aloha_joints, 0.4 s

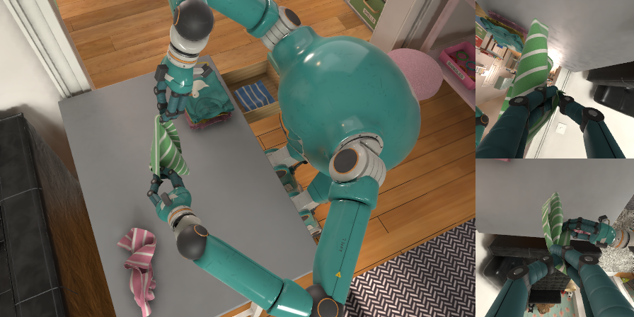R joints 159 51 -76 95 -76 95 157, 498 5 1061, 41 10 -90, -24 97 0, 0, tips 0 3 142, 12 1 147, -12 5 148. L joints 81 72 -35 107 127 -45 -116, 550 63 891, 14 -93 -33, 91 26 -33, 0, tips 0 5 146, 12 -3 147, -12 -6 148. Torso joints 274. Base. Camera 522 530 1740, -18 -46 -87, -94 34 2
[1.411, 1.263, -0.606, 1.869, 2.215, -0.780, -2.028, 0.00, 0.000, 0.005, 0.146, 0.012, -0.003, 0.147, -0.012, -0.006, 0.148, 2.773, 0.886, -1.322, 1.656, -1.319, 1.655, 2.740, 0.00, 0.000, 0.003, 0.142, 0.012, 0.001, 0.147, -0.012, 0.005, 0.148, 0.274, 0.000, 0.000, 0.000]

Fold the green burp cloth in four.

[1.440, 1.292, -0.663, 1.853, 2.280, -0.759, -1.781, 0.00, 0.000, -0.022, 0.130, 0.012, 0.016, 0.136, -0.012, 0.017, 0.136, 2.774, 0.886, -1.321, 1.656, -1.319, 1.656, 2.740, 0.00, 0.000, 0.020, 0.130, 0.012, -0.019, 0.136, -0.012, -0.017, 0.136, 0.274, 0.000, 0.000, 0.000]
